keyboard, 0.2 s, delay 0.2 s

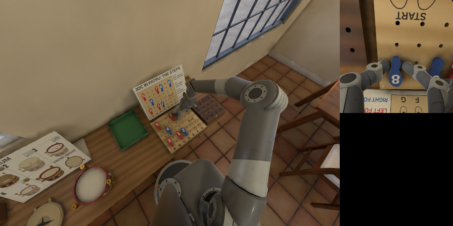R 137 838 475, -2 100 -1, -81 -2 -58, 25, tips 0 -26 176, 30 110 169, 0 22 178, -30 110 168. Base. Head 56 62. Camera 1686, 0 89 46, 100 0 0

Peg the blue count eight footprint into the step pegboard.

> d1 r14 index 0 5 -4 middle 0 1 0 ring 0 5 -4
